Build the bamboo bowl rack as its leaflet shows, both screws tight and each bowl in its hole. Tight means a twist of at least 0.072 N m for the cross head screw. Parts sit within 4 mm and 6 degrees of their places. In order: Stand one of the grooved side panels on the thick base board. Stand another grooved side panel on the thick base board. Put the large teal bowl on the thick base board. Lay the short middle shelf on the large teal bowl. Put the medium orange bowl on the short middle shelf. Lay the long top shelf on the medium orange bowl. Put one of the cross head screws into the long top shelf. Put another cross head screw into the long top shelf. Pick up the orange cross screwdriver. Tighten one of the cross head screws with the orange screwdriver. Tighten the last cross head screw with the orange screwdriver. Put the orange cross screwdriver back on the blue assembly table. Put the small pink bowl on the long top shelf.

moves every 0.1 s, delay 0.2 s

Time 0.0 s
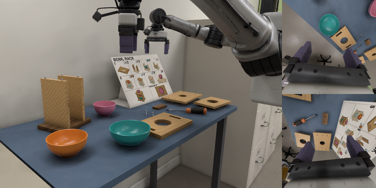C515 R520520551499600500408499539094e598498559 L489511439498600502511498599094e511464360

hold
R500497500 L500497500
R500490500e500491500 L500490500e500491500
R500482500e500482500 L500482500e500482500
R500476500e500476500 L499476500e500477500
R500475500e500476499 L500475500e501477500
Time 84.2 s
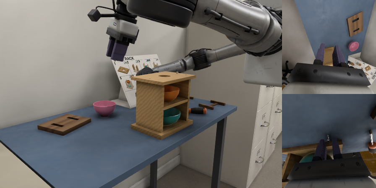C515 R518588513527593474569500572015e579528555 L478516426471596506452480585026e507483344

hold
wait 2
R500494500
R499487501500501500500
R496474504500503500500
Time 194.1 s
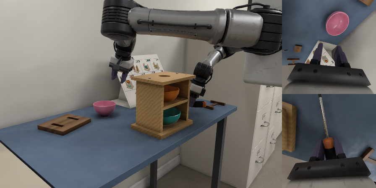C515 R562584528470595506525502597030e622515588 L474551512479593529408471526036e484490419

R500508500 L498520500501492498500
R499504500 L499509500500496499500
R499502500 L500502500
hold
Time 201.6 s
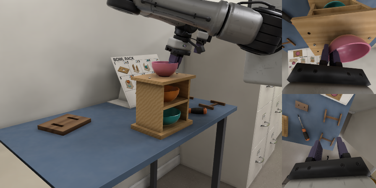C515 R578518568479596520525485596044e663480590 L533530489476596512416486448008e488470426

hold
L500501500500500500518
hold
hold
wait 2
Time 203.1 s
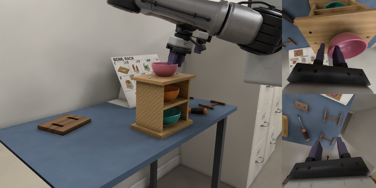C515 R578518568479596520525485596044e663480590 L534526488476596512416486448026e489468425

L516464487e509474492
L515468487
L512476489
L508484493
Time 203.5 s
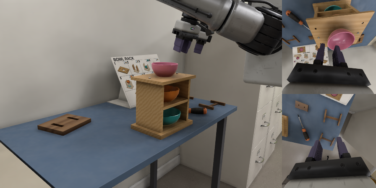C515 R578518568479596520525485596044e663480590 L540511484476596512416486448026e492458422

L504493496
hold
L500500500
hold
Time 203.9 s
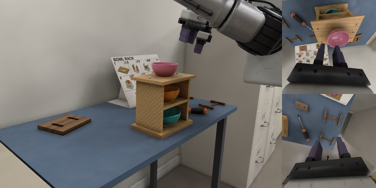C515 R578518568479596520525485596044e663480590 L544504481476596512416486448026e494453420

hold
hold
hold
hold
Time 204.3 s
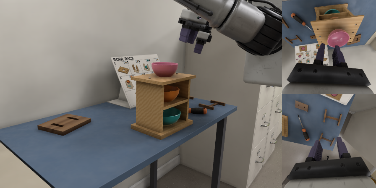C515 R578518568479596520525485596044e663480590 L544504481476596512416486448026e494453420

hold
hold
hold
hold
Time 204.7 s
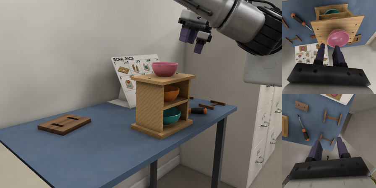C515 R578518568479596520525485596044e663480590 L544504481476596512416486448026e494453420

done
